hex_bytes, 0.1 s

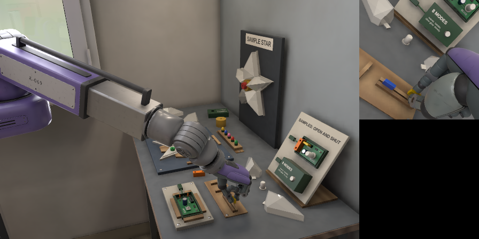R 112 502 652, 0 100 0, 97 0 26, 0, tips 16 43 122, 17 59 121, 6 36 80, -8 28 66, -17 30 58. Base. Camera 542, -2 38 92, 100 6 0

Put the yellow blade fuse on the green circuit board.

84C7567867C780B7FFFFF800800800800800800800800800800800800800800800800800800
